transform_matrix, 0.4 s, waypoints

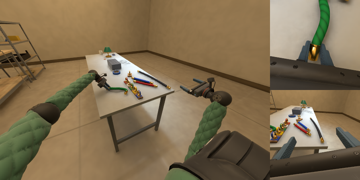R 437 -679 214, 98 -16 -7, -13 -94 30, 110. L 968 -220 23, -25 -55 -80, -85 52 -10, 27. Camera 138 -50 543, 72 -42 -56, -50 -86 0
right matrix: 0.117 -0.131 0.984 0.437 0.290 -0.944 -0.160 -0.679 0.950 0.304 -0.072 0.214; gripper: 0.110
left matrix: -0.473 -0.846 -0.245 0.968 -0.649 0.523 -0.553 -0.220 0.596 -0.102 -0.797 0.023; gripper: 0.027

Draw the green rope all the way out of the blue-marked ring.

right matrix: 0.115 -0.131 0.985 0.437 0.290 -0.944 -0.160 -0.680 0.950 0.304 -0.071 0.214
left matrix: -0.472 -0.846 -0.248 0.968 -0.649 0.524 -0.552 -0.221 0.597 -0.099 -0.796 0.023; gripper: 0.000
